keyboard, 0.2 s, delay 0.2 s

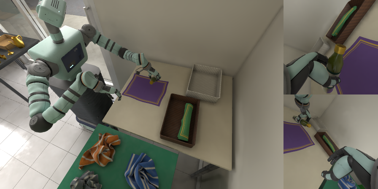R -200 635 470, 14 99 -3, 98 -14 -17, 31, tips 13 17 104, 17 61 106, 3 61 105. L 48 736 709, 4 99 13, -94 0 33, 32, tips 13 -16 104, 19 -59 105, 4 -61 105. Base. Camera 838, -5 79 61, 100 7 0

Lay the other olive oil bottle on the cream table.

L> a11 f6 w2 i2 e1 x15
